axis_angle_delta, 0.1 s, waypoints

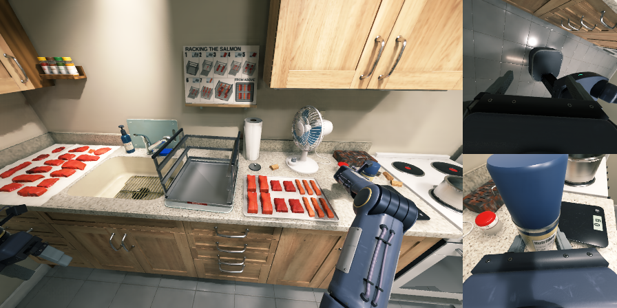R 550 -764 269, 21 -86 -47, -97 -23 0, 53. L 312 447 337, 0 -34 -94, 0 -94 34, 110. Base. Head -8 32. Camera 61 -13 807, 84 -12 -53, -14 -99 0

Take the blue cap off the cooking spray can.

right position: -0.1 0.2 3.5; rotation: 0.92 0.38 -0.09 0.6; gripper: 4.3
left position: 0.0 0.0 0.0; rotation: -0.52 0.85 -0.06 0.7
head: -0.2 0.0
